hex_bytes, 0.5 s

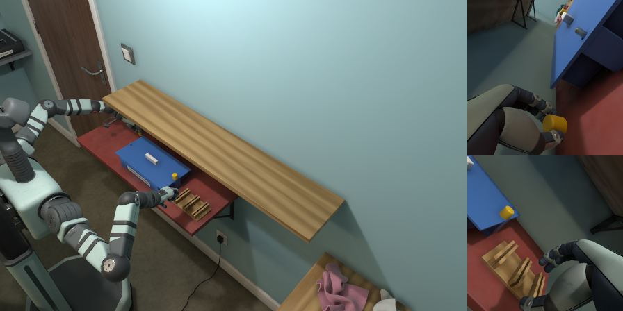R -251 1200 994, 19 96 22, 63 -29 72, 46, tips 12 10 105, 20 69 105, 5 68 105, -8 34 55. L -478 1264 1512, 41 91 2, -84 37 40, 15, tips 12 -24 104, 21 -52 106, 5 -52 105, -8 -36 47. Base. Camera 2116, 1 69 73, 100 -1 0

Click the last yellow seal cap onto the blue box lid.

8048007FE8008008006D58008008008008008008008008008008008008A98D56CA73D6E9541FFF8207887AB7F38447D97F48297E6800800800800800800
